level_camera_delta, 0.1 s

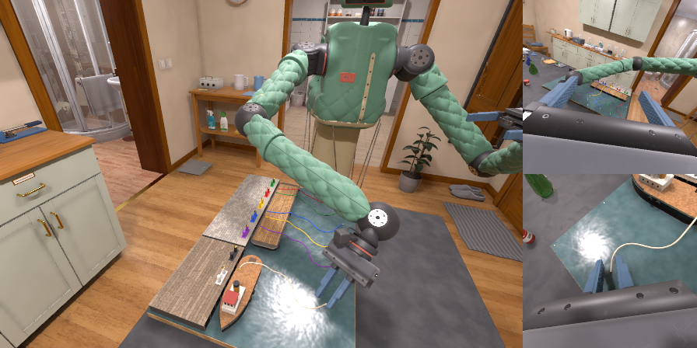R 156 506 330, -56 70 -44, -62 0 78, 22. L 573 183 581, -100 7 -1, -1 -3 100, 110. Camera 1348, 1 50 87, 100 -2 0

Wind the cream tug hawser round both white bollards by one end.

R499509498500500500500 L500500500500500500500
